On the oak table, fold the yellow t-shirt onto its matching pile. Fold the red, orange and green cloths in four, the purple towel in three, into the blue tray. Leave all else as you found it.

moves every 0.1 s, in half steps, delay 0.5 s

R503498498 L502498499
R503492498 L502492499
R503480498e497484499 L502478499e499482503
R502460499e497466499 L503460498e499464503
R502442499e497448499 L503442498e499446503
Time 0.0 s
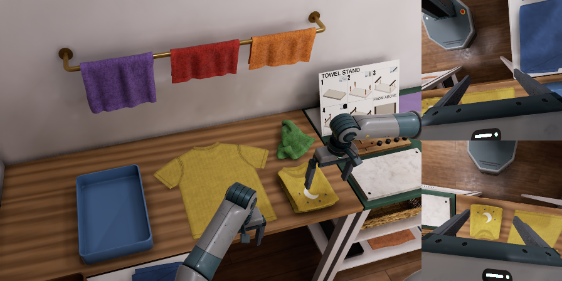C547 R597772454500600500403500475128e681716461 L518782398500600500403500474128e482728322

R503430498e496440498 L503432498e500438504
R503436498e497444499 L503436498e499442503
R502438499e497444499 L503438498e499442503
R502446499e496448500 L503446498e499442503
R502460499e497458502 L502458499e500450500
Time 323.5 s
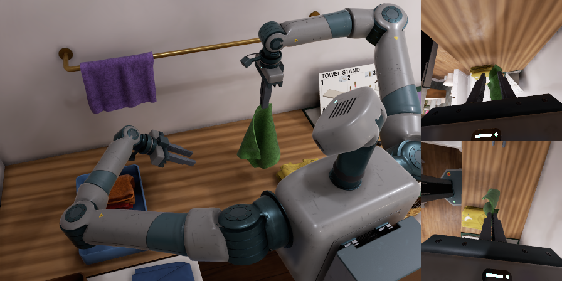C547 R543724500500600500475500597003e628652508 L481771480576562521474500597035e416723383

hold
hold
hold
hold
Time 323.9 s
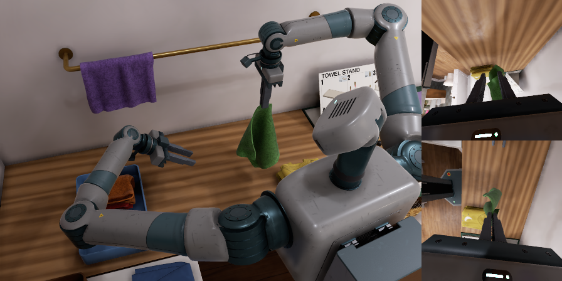C547 R543724500500600500475500597003e628652508 L481771480576562521474500597035e416723383

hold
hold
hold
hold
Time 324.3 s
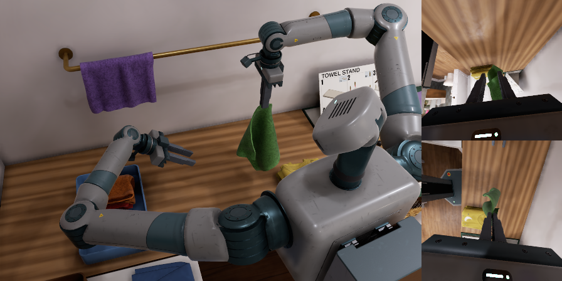C547 R543724500500600500475500597003e628652508 L481771480576562521474500597035e416723383

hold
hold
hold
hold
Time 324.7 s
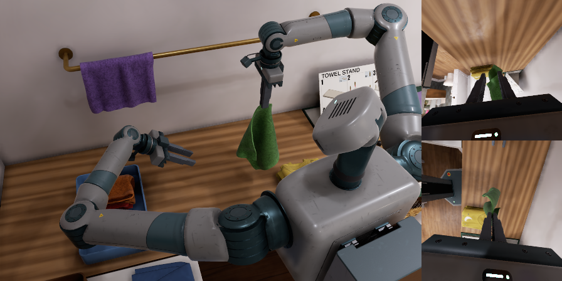C547 R543724500500600500475500597003e628652508 L481771480576562521474500597035e416723383

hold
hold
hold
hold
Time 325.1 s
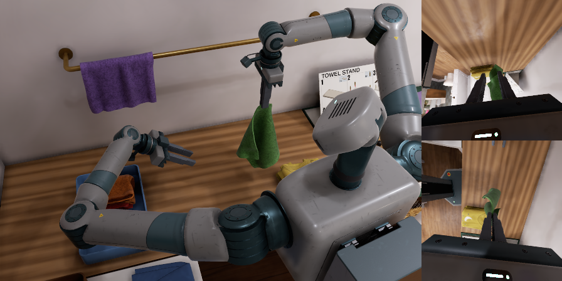C547 R543724500500600500475500597003e628652508 L481771480576562521474500597035e416723383

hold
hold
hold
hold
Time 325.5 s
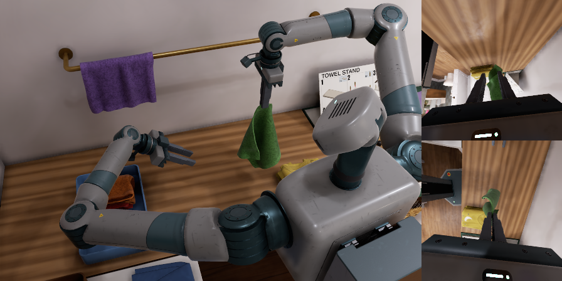C547 R543724500500600500475500597003e628652508 L481771480576562521474500597035e416723383

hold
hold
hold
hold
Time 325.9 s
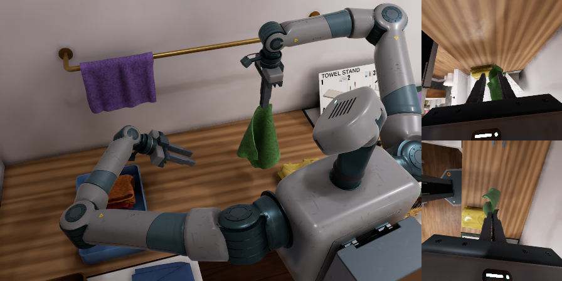C547 R543724500500600500475500597003e628652508 L481771480576562521474500597035e416723383

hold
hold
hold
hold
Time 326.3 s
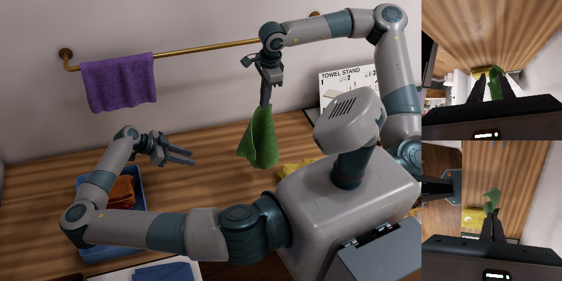C547 R543724500500600500475500597003e628652508 L481771480576562521474500597035e416723383

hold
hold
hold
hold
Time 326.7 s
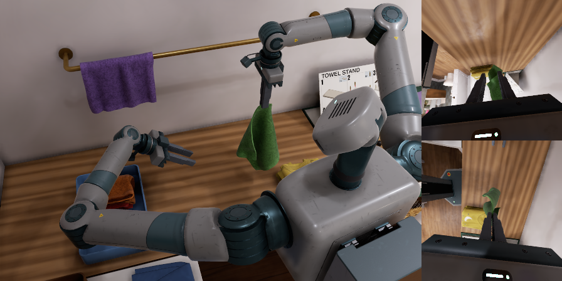C547 R543724500500600500475500597003e628652508 L481771480576562521474500597035e416723383

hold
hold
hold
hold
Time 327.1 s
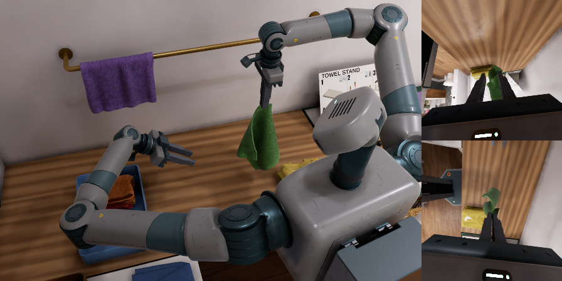C547 R543724500500600500475500597003e628652508 L481771480576562521474500597035e416723383

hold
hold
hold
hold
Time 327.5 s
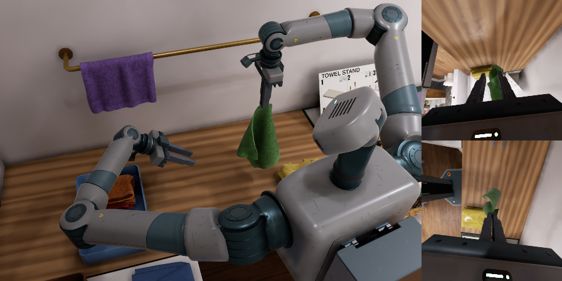C547 R543724500500600500475500597003e628652508 L481771480576562521474500597035e416723383

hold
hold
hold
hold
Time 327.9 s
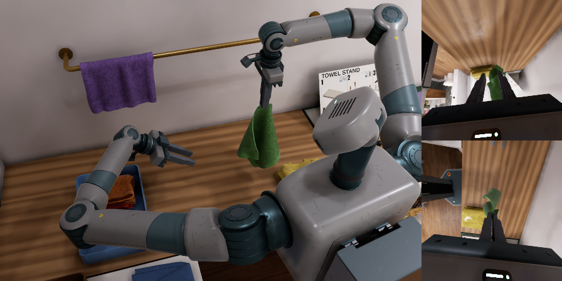C547 R543724500500600500475500597003e628652508 L481771480576562521474500597035e416723383

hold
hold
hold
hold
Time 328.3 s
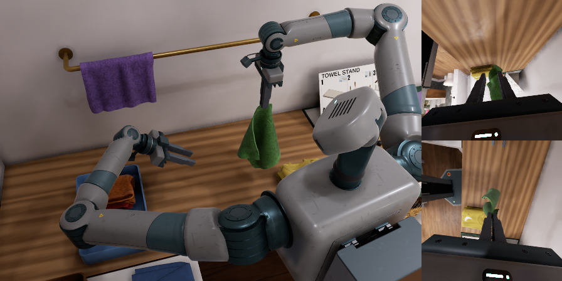C547 R543724500500600500475500597003e628652508 L481771480576562521474500597035e416723383

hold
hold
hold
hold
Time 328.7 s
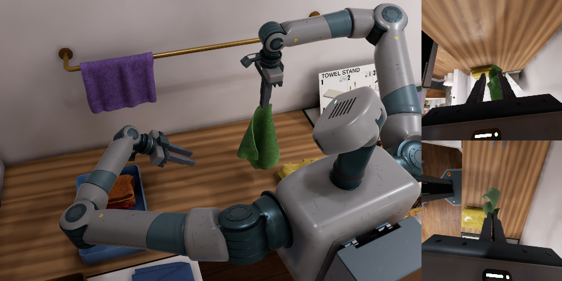C547 R543724500500600500475500597003e628652508 L481771480576562521474500597035e416723383

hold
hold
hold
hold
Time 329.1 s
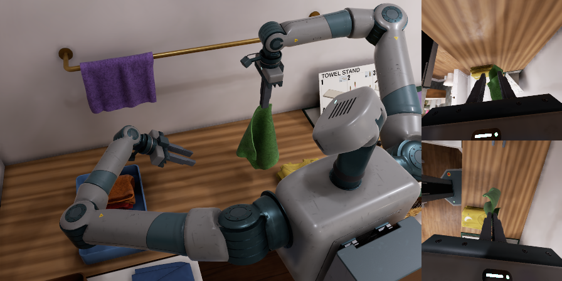C547 R543724500500600500475500597003e628652508 L481771480576562521474500597035e416723383

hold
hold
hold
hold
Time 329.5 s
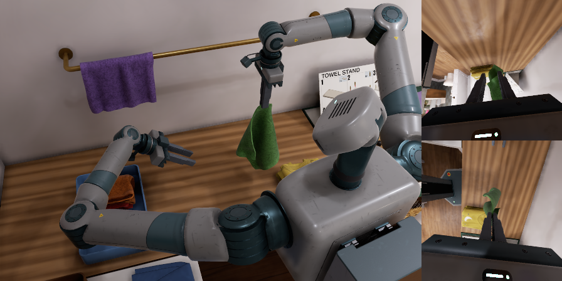C547 R543724500500600500475500597003e628652508 L481771480576562521474500597035e416723383

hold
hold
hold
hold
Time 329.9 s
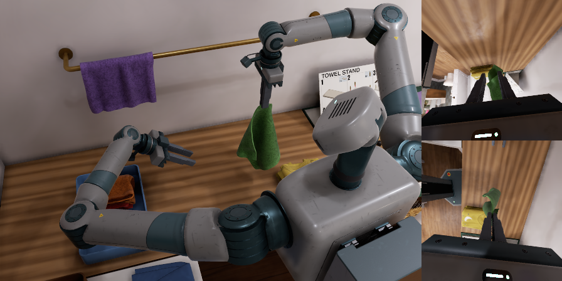C547 R543724500500600500475500597003e628652508 L481771480576562521474500597035e416723383

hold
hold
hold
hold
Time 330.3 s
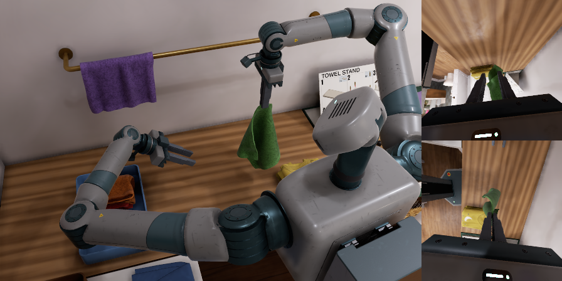C547 R543724500500600500475500597003e628652508 L481771480576562521474500597035e416723383

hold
R503498498500516500500 L511496502501498497511
R503498498500530500500 L520494506501494494500
R503498498500542500500 L527494509503492493500
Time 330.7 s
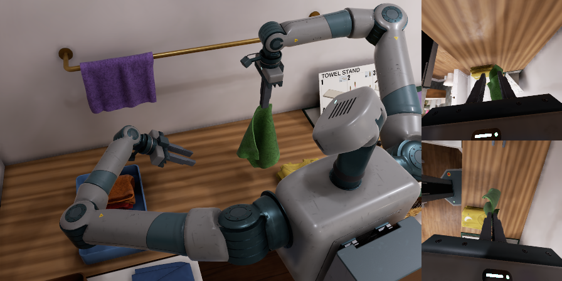C547 R543724500500600500475500597003e628652508 L481771480576562521474500597035e416723383

R502498499501548502500 L530494510503492493500
R502498499503550501500 L530492510505490492500
R503498498502550499500 L530492510504490491500
R503498498500548500500 L529492508504490491500
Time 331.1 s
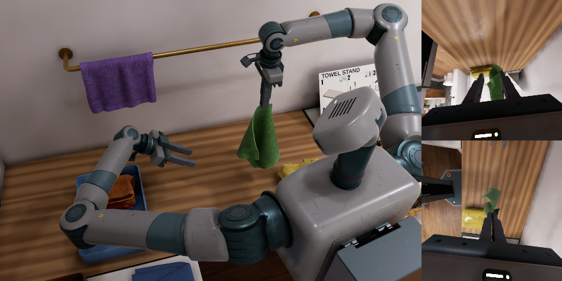C547 R543724500500600500478500598003e628652508 L481771481576561521474500596046e416723383

R503498498500548500500 L529494508504490491500
R503498501500548500500e497486495 L530492510502490492500
R504498500500550500500 L531494509502490492500
R503498498500550500500 L530492510503490493500
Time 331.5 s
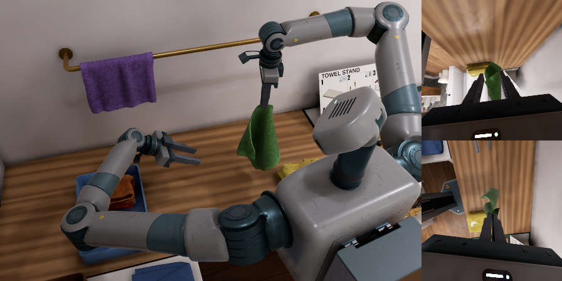C547 R543724500500600500503500600003e628650508 L486770482578558526469499595046e416725382

R503500498500548500500 L530494510505490492500
R503500498500548500500 L530492510505490492500
R502498499501548502500 L530494510505490492500
R502496499501550502500 L531494511503490493500
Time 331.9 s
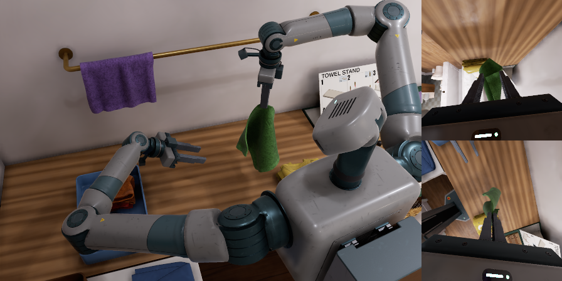C547 R543724500501600500529500596003e628649507 L490769484579553531464500593046e416727381

R503498498500550500500e496484490 L531494511503490493500
R503498498500550500500 L531494511503490493500e503504508
R503498498500548500500 L531494511503490493500e504508507
R502498499500548500500 L531492511504490495500e504506507
